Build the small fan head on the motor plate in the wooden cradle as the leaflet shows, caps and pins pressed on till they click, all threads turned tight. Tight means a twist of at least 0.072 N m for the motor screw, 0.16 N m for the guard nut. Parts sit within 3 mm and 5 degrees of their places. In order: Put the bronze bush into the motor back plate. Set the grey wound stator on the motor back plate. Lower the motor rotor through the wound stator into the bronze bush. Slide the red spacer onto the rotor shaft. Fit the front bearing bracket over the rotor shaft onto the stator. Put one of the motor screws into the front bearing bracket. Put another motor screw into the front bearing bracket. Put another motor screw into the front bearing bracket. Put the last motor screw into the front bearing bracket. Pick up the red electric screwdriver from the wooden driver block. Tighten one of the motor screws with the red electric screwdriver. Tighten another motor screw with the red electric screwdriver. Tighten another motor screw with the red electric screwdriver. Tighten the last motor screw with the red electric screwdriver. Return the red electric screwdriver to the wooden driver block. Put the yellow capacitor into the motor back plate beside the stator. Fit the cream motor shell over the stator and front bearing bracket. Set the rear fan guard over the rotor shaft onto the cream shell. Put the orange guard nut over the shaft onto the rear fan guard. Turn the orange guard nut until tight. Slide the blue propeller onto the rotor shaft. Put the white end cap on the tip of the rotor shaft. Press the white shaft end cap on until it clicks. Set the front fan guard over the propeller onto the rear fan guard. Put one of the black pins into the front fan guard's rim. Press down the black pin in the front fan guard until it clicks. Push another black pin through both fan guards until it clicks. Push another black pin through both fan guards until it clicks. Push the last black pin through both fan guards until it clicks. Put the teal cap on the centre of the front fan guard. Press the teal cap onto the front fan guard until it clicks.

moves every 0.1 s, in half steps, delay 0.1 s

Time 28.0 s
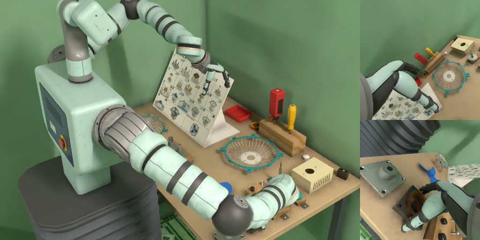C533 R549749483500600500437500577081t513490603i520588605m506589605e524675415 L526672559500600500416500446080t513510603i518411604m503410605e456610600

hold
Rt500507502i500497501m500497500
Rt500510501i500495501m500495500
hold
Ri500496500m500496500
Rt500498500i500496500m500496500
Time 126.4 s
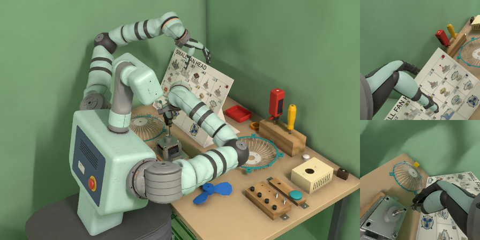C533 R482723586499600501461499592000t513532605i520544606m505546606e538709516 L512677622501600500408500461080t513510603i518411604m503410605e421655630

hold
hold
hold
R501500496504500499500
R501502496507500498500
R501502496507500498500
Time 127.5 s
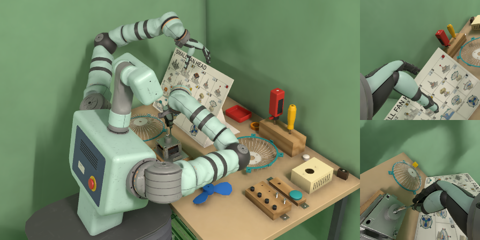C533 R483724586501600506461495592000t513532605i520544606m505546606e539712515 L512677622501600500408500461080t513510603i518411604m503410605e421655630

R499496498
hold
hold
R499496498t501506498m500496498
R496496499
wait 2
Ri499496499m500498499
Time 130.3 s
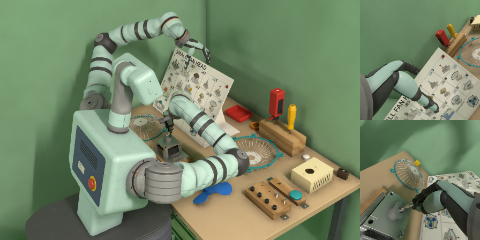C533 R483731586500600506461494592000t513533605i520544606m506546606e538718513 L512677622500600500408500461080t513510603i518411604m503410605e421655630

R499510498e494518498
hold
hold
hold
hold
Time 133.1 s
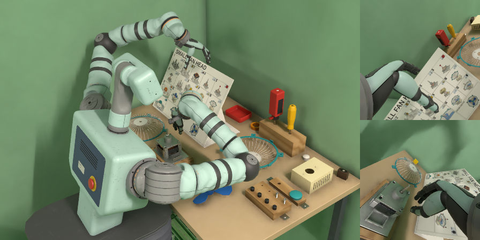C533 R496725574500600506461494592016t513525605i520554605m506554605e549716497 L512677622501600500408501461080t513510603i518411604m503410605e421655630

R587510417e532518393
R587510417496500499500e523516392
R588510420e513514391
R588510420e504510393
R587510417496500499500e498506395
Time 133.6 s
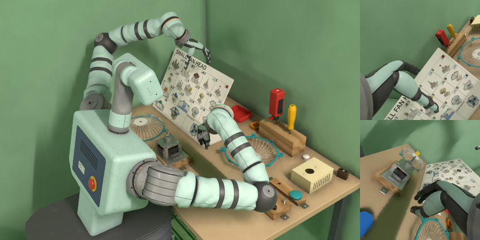C533 R518728554500600505461495592016t513525605i520554605m506554605e554720473 L512677622501600500408500461080t513510603i518411604m503410605e421655630

R589510418e491504402
R589510418496500499500e487500409
R588510420e483498418
R588510420496500499500e480496427
R589510418e479492436
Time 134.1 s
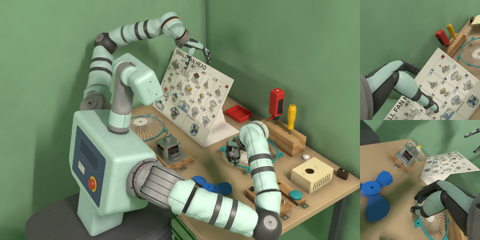C533 R542731532500600503461497592016t513525605i520554605m506554605e551721446 L512677621500600500408500461080t513510603i518411604m503410605e421655630

R589510418496500501500e482492447
R588510420e485490458
R580508426496500499500e488490469
R569508437
R546512457
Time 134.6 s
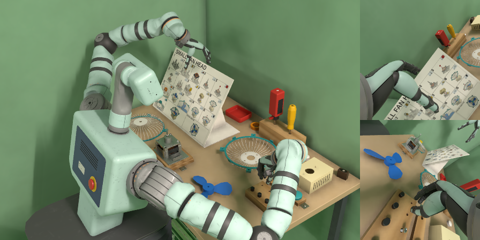C533 R568734509500600501461499592016t513525605i520554605m506554605e545718430 L512676621500600500408500461080t513510603i518411604m503410605e421655630

R524514476
R510508488
hold
R498498499
hold
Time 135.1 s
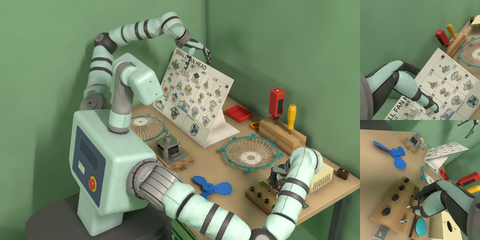C533 R573737504500600500461500592016t513525605i520554605m506554605e545718429 L512676621500600500408500461080t513510603i518411604m503410605e421655630

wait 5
R496496501
hold
hold
hold
R498510499
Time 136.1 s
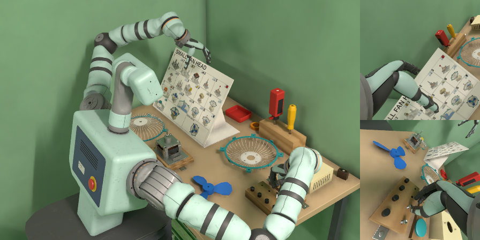C533 R573737504500600500461500592016t513525605i520554605m506554605e545718429 L512677621500600500408500461080t513510603i518411604m503410605e421655630

R496520499
R496520499498502499500
R496516499
R496508499
hold
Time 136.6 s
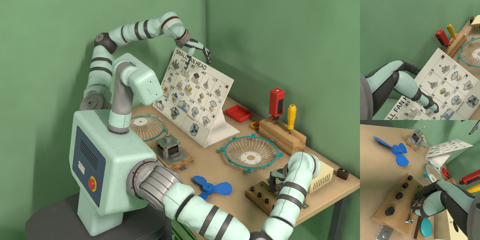C533 R573742504500600500462500593016t513525605i520554605m506554605e544721429 L512677621500600500408500461080t513510603i518411604m503410605e421655630

hold
Rt500504500i500497500m500497500
Rt500506500i500495500m500495500
Rt500506500i500495500m500495500
Rt500506500i500495500m500495500
Rt500506500i500495500m500495500
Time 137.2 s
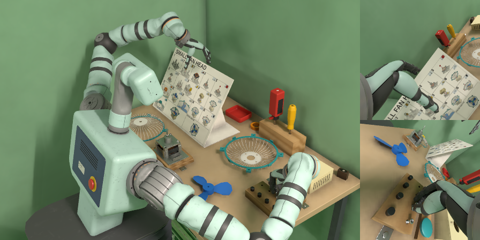C533 R573742504500600500462500593005t513531605i520548606m506549605e544721429 L512677621500600500408500461080t513510603i518411604m503410605e421655630

Rt500503500i500494500m500497500
Rt500503499i500496500m500499499
Rt500507497i500498498m499497498
hold
Rt500508498i499499499m500495499
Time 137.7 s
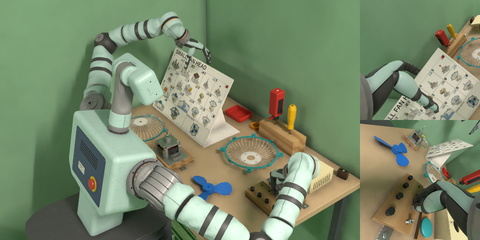C533 R573742504500600500462500593001t513533605i520544605m505548605e544721429 L512677621500600500408500461080t513510603i518411604m503410605e421655630

hold
hold
hold
hold
R498482499
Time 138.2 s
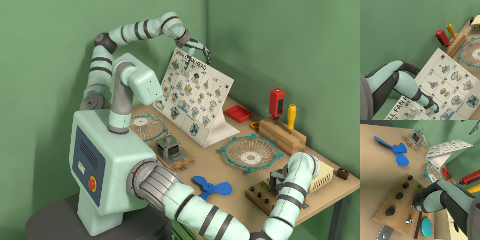C533 R573742504500600500462500593001t513533605i520545605m506548606e544721429 L512676621500600500408500461080t513510603i518411604m503410605e421655630

R498468499
R498460499
R498458501
R498458501
R491460503
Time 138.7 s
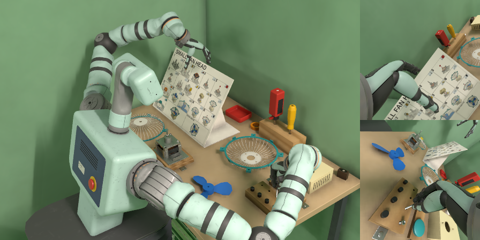C533 R573733504500600500462501592001t513533605i520545606m506548606e545716429 L512676621500600500408500461080t513510603i518411604m503410605e421655630

R475464514500498500500e509490511
R456468529502496501500
R434470547502494501500
R415472561500490500500
R408474565500490500500
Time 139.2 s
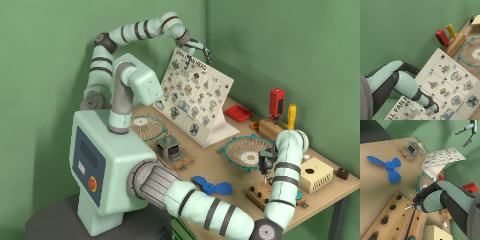C533 R559724514501600499457501590001t513533605i520545606m506548606e549711433 L512676621500600500408500461080t513510603i518411604m503410605e421655630

R405472566502490501500e523500557
R403472567502490501500e525502570
R403472567501490502500
R405474568501490502500
R403472567502492501500
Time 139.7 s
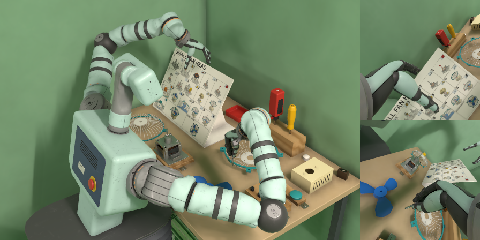C533 R533717533501600499449501586001t513533605i520545606m506548606e556709452 L512677621500600500408500461080t513510603i518411604m503410605e421655630

R404472565504492501500e512488600
R403472567504490501500e506490608
R405474568502490501500e499482610
R405474568501490502500e488476611
R403472567501490502500e480476611
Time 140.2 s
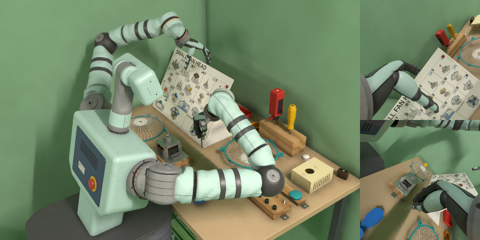C533 R508711552501600499442501581001t513533605i520545606m506548606e557702481 L512677622500600500408500461080t513510603i518411604m503410605e421655630

R404472565504492501500e470476608
R404474565504490501500e461476605
R406474564502490501500e454476601
R412482559502492501500
R422496554504492501500
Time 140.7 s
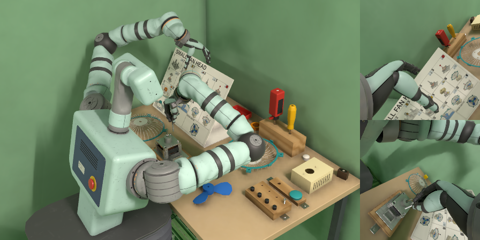C533 R482705570501600499435501576001t513533605i520545606m506548606e546693509 L512677622500600500408500461080t513510603i518411604m503410605e421655630

R439516543
R454538530502496501500
R469558520
R482570511e486568506
R491558503
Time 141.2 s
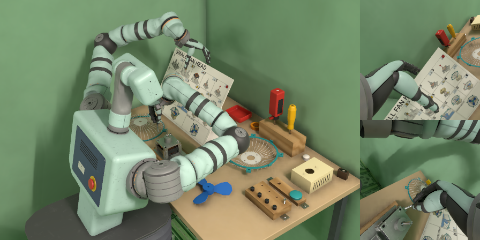C533 R471717578500600500432500574001t513533605i520545606m506548606e538702518 L512677622501600500408500461080t513510603i518411604m503410605e421655630

R496536499502500501500
R499516498
hold
hold
hold
Rt499506498m499495497
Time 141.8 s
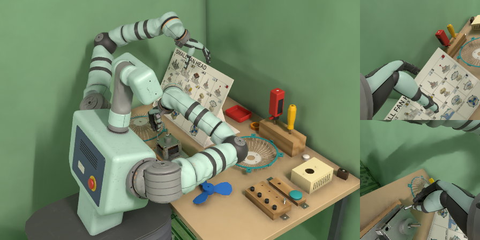C533 R470723579500600501432500574001t513533605i520545606m506548606e537706518 L512677622501600500408500461080t513510603i518411604m503410605e421655630

hold
hold
hold
hold
R499496496
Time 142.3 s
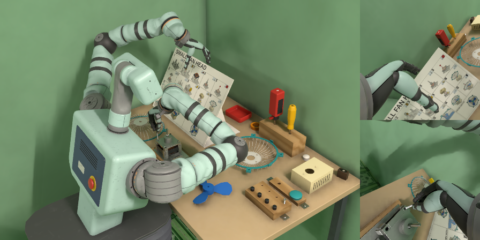C533 R470723578500600501432500574000t513533605i520546606m505547605e537706518 L512677622501600500408500461080t513510603i518411604m503410605e421655630

hold
hold
R501498496
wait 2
R499502496501500502500
R502508494503500503500
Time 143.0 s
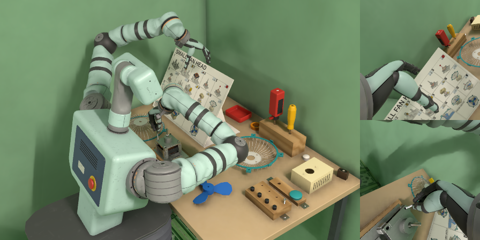C533 R471723578500600501432499574000t513533605i520546606m505547605e538706517 L512677622501600500408500461080t513510603i518411604m503410605e421655630

R501510496
R501508498
R499504498499500502500
hold
hold
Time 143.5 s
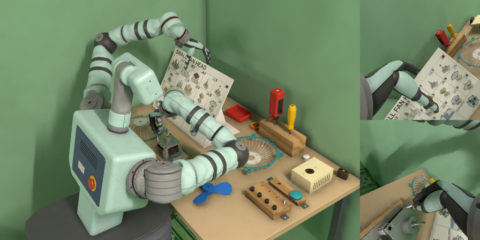C533 R471726578498600502432497574000t513533605i520546606m505547605e538710516 L512677622501600500408500461080t513510603i518411604m503410605e421655630

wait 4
R501510498
R501524498501500498500
R501528498
R499528498
R499520498
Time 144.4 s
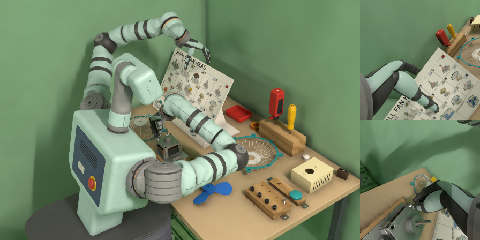C533 R471731578499600502432498574000t513533605i520546606m505547605e538715515 L512677622501600500408500461080t513510603i518411604m503410605e421655630

R499510498
hold
hold
hold
Rt500505498i500498499m500498499
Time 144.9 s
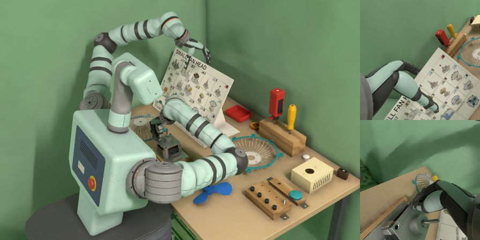C533 R471734578499600502432498574000t513533605i520546606m505547605e537716514 L512677622501600500408500461080t513510603i518411604m503410605e421655630

Rt500500499i500502500m500501500
Rt500495500i500506500m500505500
Rt500493500i500507500m500505500
Rt500493500i500506500m500505500
Rt500496500i500503500m500502500
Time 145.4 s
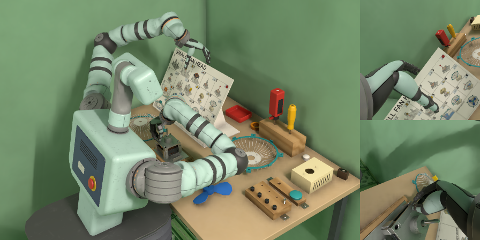C533 R471734578499600502432498574010t513528605i520551605m505551605e537716514 L512677622501600500408500461080t513510603i518411604m503410605e421655630

Ri500501500
hold
hold
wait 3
R499476496
R501450496e503472509
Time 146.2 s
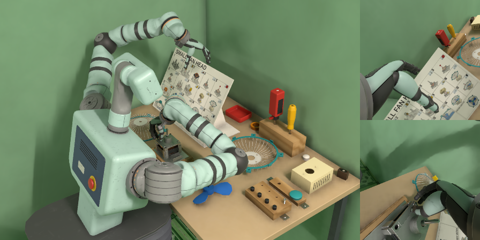C533 R471732578499600502432498574015t513526605i520553605m505553606e538714515 L512677622500600500408500461080t513510603i518411604m503410605e421655630

R503430497
R507420492t500499500m500501500
R520434481500502500500
R536456471500504500500
R557478454500506500500
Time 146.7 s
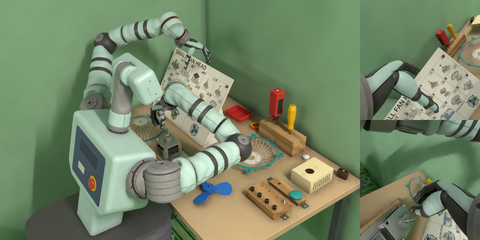C533 R475715575499600502433498575016t513525605i520553605m505554606e542702513 L512677622501600500408500461080t513510603i518411604m503410605e421655630

R576494439500506500500e547514424
R589504430500508500500e548526408
R592510427498508499500e545526397
R592516427496508499500e536526392
R592518427496508499500e527526387
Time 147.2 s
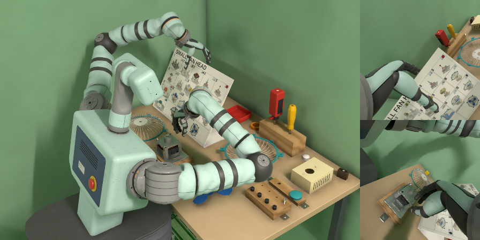C533 R499717557499600502439497579016t513525605i520553605m505554606e554707487 L512677622501600500408500461080t513510603i518411604m503410605e421655630

R592520427498508499500e517526384
R595520426498510499500e507524383
R593520425496510499500e498520387
R592520427497508497500
R594522428499508498500
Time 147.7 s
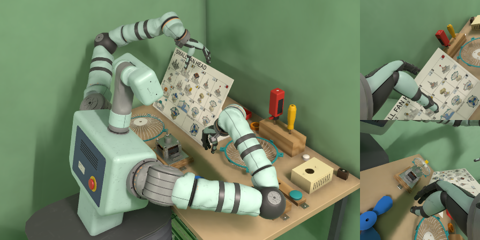C533 R522722539499600502446498584016t513525605i520553605m505554606e556712462 L512677621501600500408500461080t513510603i518411604m503410605e421655630

R594522428498508499500
R594520428496508499500e474508419
R594520428496510499500e472508431
R592522427499510498500
R592522427499508498500
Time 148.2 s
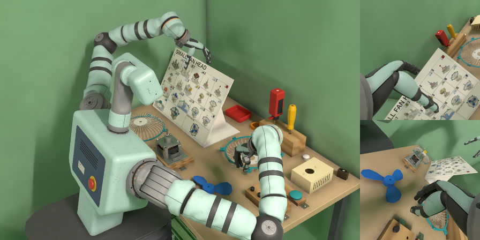C533 R551729517499600502453498588016t513525605i520553605m505554606e548714433 L512677621501600500408500461080t513510603i518411604m503410605e421655630

R594520428496508499500
R592520429496510499500
R584520435499508498500e491504483
R571518442499506498500e495508494
R549518460498506499500
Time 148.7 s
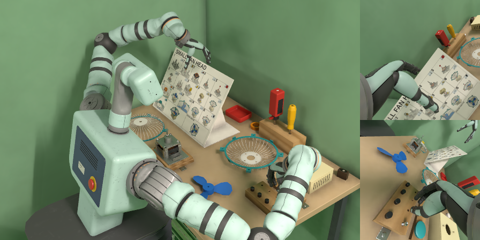C533 R573734501499600501459499591016t513525605i520553605m505554606e544714426 L512677621500600500408500461080t513510603i518411604m503410605e421655630

R525518478
R509512492
R501502498
R498498499499500498500
hold
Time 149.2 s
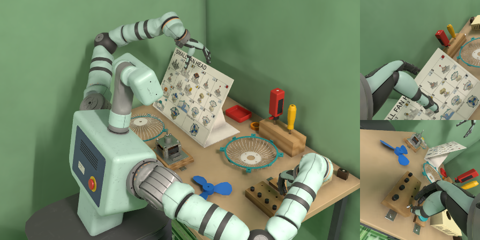C533 R578737497500600500461500592016t513525605i520553605m505554606e543715425 L512677621500600500408500461080t513510603i518411604m503410605e421655630

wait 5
R496496501
hold
hold
hold
R496508499
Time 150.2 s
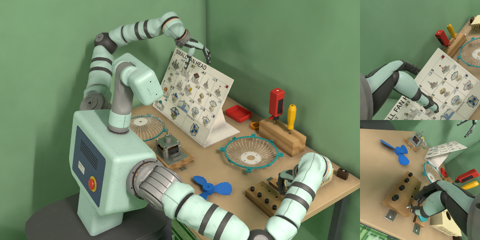C533 R578737497500600500461500592016t513525605i520553605m505554606e543715425 L512676621500600500408500461080t513510603i518411604m503410605e421655630

R496520499
R496520499
R496514499499502502500
R498506499
R498500499
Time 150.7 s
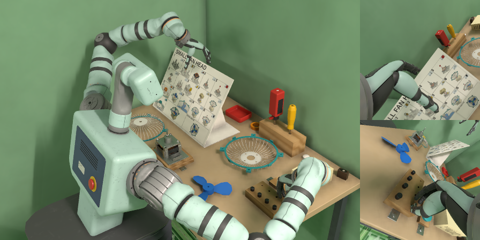C533 R578742497499600500462500592016t513525605i520553605m505554606e542718425 L512677621500600500408500461080t513510603i518411604m503410605e421655630

hold
Rt500504500i500497500m500497500
Rt500506500i500495500m500494500
Rt500506500i500495500
Rt500506500i500494500m500494500
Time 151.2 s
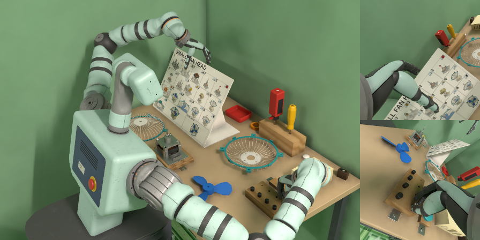C533 R578742497499600500462500592007t513529605i520549606m505549606e542718425 L512676621500600500408500461080t513510603i518411604m503410605e421655630

Rt500506500i500494500m500494500
Ri500494500m500494500
Rt500505498i499498499m500498498
Ri499498498
hold
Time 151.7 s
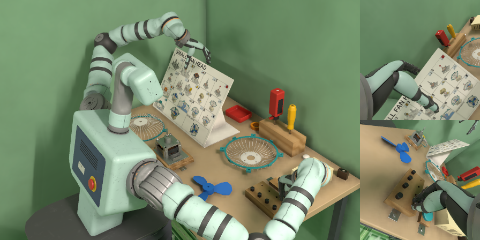C533 R578742497499600500462500592001t513532605i520545606m505546605e542718425 L512676621500600500408500461080t513510603i518411604m503410605e421655630

hold
Ri499499499
hold
hold
R498482499
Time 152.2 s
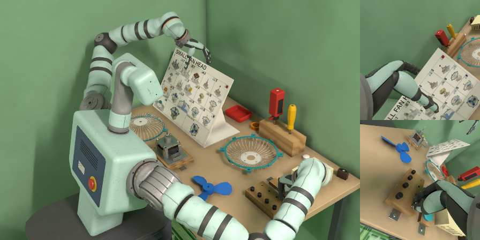C533 R578742497499600500462500592001t513532605i520546605m505546605e542718425 L512676621500600500408500461080t513510603i518411604m503410605e421655630

R498466499
R496458499
R496458499
R496460501
R493462504
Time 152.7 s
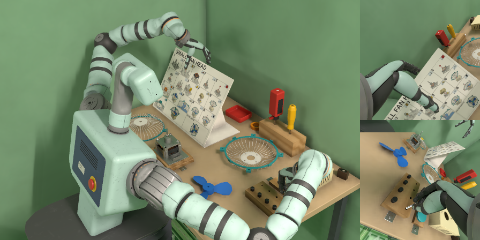C533 R578732497500600500462500592001t513532605i520546605m505546605e544711424 L512676621500600500408500461080t513510603i518411604m503410605e421655630

R475468515500498500500
R454476530500494500500
R430480548502492501500
R412482559502492501500e512512524
R404486565502490501500e517516534
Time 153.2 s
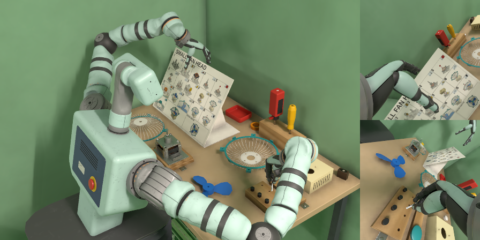C533 R563726507500600500457500590001t513532604i520546605m505546605e546710427 L512676621500600500408500461080t513510603i518411604m503410605e421655630

R401488567502490501500e521512544
R403490567502490501500e524512553
R403490567502490501500e526510562
R401490567501490502500e527510572
R401488567501490502500e526508583
